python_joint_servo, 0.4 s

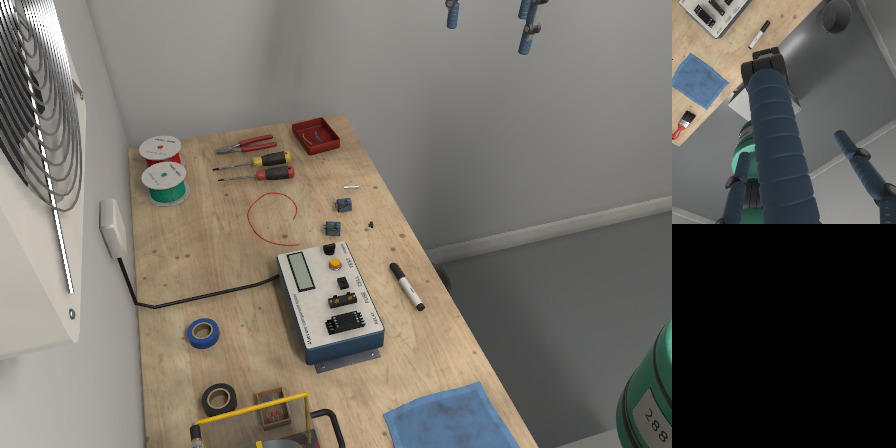R joints 53 -7 15 86 0 86 -53, 365 -445 572, 0 0 -100, 0 -100 0, 128. Torso joints 170. Camera 849 284 951, -22 -70 -68, -96 29 0
arm.servo_j([0.926, -0.129, 0.262, 1.506, 0.000, 1.503, -0.926])
arm.gripper.move(0.128)
torso.move(0.170)

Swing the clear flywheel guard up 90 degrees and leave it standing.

arm.servo_j([0.908, -0.160, 0.277, 1.542, 0.000, 1.451, -0.917])
arm.gripper.move(0.121)
